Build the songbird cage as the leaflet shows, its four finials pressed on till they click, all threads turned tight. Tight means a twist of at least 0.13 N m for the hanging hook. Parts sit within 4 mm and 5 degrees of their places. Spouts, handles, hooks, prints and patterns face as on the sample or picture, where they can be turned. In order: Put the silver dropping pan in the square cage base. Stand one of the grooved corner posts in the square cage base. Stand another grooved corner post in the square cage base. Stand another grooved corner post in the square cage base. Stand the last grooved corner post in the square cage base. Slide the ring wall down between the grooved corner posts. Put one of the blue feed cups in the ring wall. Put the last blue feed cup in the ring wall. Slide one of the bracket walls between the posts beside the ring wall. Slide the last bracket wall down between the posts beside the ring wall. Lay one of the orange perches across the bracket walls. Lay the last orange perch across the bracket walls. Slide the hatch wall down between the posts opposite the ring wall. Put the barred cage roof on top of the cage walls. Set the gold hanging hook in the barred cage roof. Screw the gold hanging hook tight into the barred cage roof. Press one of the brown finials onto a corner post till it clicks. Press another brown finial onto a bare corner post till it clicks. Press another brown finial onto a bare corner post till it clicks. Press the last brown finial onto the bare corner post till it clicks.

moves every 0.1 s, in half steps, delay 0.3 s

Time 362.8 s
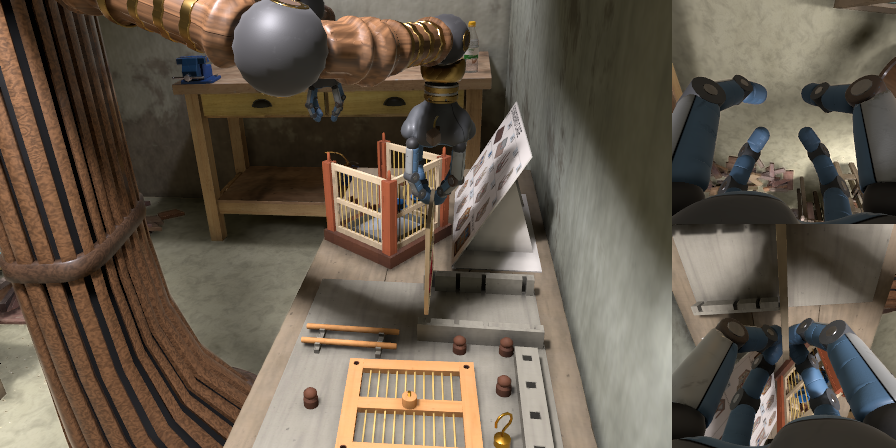C527 R539614501494600497448499585005t500488676i513502677m504513677r490499676e481529420 L482645767500600500562500422060t500540679i539500679m500460679r460500679e474542667

R498510500t504530477
R498510498t504530477
R498508498t504530477
R498508498t504530477
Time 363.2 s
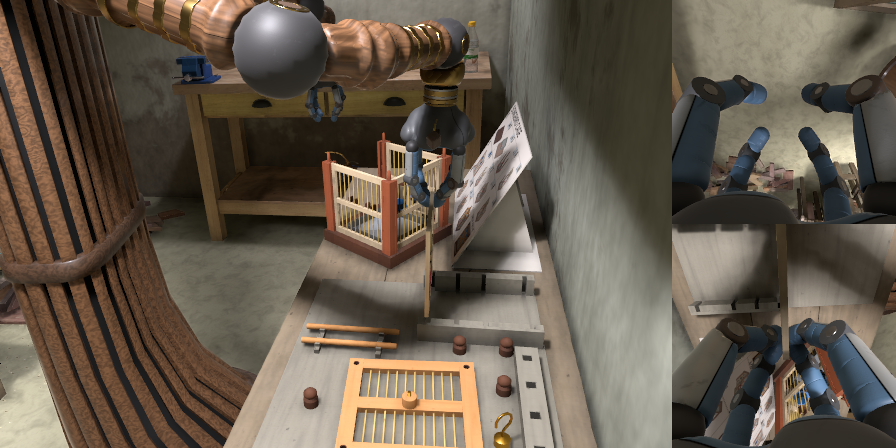C527 R539617501493600497447499585005t500488676i513502677m504513677r490499676e481530420 L482645767500600500562500422060t500540679i539500679m500460679r460500679e475542667

R498510498t504530477
R498498498t504530476
Rt504530476
Rt504530477
